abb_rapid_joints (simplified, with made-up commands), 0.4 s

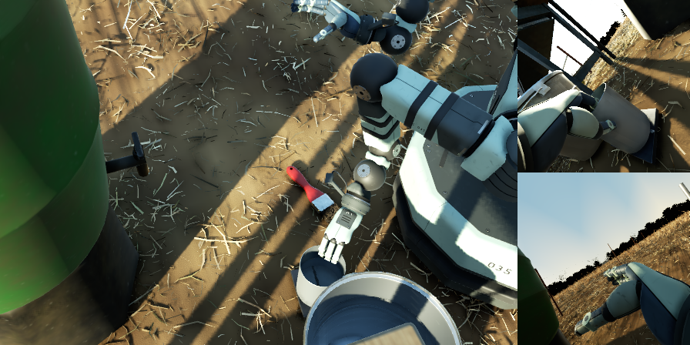R joints 130 14 47 122 14 82 50, 545 23 461, 62 78 4, 75 -61 25, 81, tips 13 -10 103, 18 89 104, 3 90 105, -11 90 102. L joints 102 -11 15 121 69 -1 112, 338 326 100, 3 36 -93, -8 -93 -37, 0, tips 13 -33 104, 19 -47 104, 4 -43 106, -10 -48 102. Torso joints 17. Camera 246 921 1194, 24 -54 -81, -90 -43 2
T_ROB_R: MoveAbsJ [129.7,13.7,47.1,122.3,14.1,81.8,50.3], v10, fine, tool0;
T_ROB_R: g_MoveTo 80.6;
T_ROB_R: Set_thumb [12.5,-10.3,103.3];
T_ROB_R: Set_index [17.8,89.0,104.3];
T_ROB_R: Set_middle [3.3,89.6,105.3];
T_ROB_R: Set_ring [-10.6,89.9,102.2];
T_ROB_L: MoveAbsJ [102.0,-11.3,15.1,120.6,69.2,-1.3,112.5], v10, fine, tool0;
T_ROB_L: g_MoveTo 0.1;
T_ROB_L: Set_thumb [13.4,-32.6,104.3];
T_ROB_L: Set_index [19.3,-47.4,104.4];
T_ROB_L: Set_middle [4.0,-43.1,105.8];
T_ROB_L: Set_ring [-10.2,-48.5,101.7];
Set_torso [17.5];

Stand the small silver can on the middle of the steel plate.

T_ROB_L: MoveAbsJ [102.1,-11.4,15.1,120.6,69.3,-1.5,112.4], v10, fine, tool0;
T_ROB_L: g_MoveTo 3.5;
T_ROB_L: Set_thumb [13.2,-30.2,103.8];
T_ROB_L: Set_index [20.7,-51.0,104.6];
T_ROB_L: Set_middle [4.7,-47.3,105.6];
T_ROB_L: Set_ring [-10.2,-52.5,101.8];
